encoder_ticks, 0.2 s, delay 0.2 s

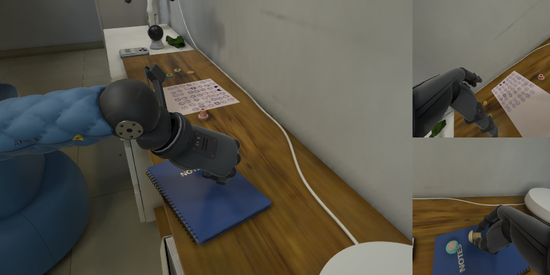R joints 20 39 15 90 57 -58 22, 602 -481 54, 14 48 -86, 89 -44 -10, 3, tips 17 34 124, 25 61 125, 6 45 64, -14 43 56. L joints 84 10 -58 114 28 -116 68, 597 9 278, 0 0 -100, -100 0 0, 96, tips 17 13 122, 29 -106 123, 6 -107 125, -18 -107 121. Torso joints 57. Camera 467 -859 380, 26 80 -55, 95 -32 -2
2277,2496,2223,3073,2692,1389,2293,3,17,34,124,25,61,125,6,45,64,-14,43,56,3008,2161,1387,3344,2365,732,2822,96,17,13,122,29,-106,123,6,-107,125,-18,-107,121,57

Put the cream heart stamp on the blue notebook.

2294,2479,2242,2950,2821,1413,2174,0,19,42,122,24,54,123,6,45,64,-13,43,56,3008,2161,1387,3343,2365,732,2822,96,17,13,122,29,-106,123,6,-107,125,-18,-107,121,57
